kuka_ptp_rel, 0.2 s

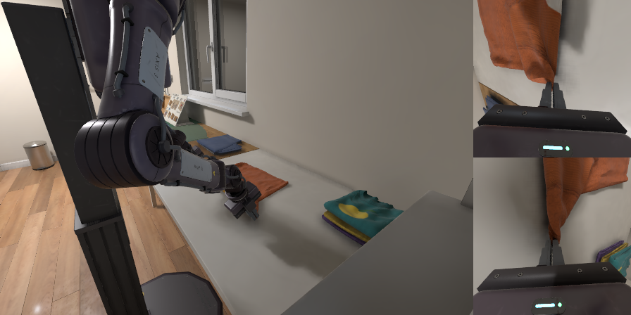R joints -28 35 -32 102 14 -38 -54, 321 -212 835, 49 0 -87, 87 0 49, 2. L joints -17 45 -49 102 18 -41 -40, 322 211 836, 50 0 -87, -87 0 -50, 3. Torso joints 939. Base. Camera -58 -679 1305, 51 77 -39, 83 -56 -1

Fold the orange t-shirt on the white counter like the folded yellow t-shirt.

R: PTP_REL {A1 0.11, A2 -0.16, A3 0.04, A4 -0.63, A5 -0.64, A6 -0.14, A7 0.32}
R: GRIP(0.0)
L: PTP_REL {A1 0.01, A2 -0.15, A3 0.27, A4 -0.64, A5 -1.15, A6 0.12, A7 0.68}
L: GRIP(0.0)
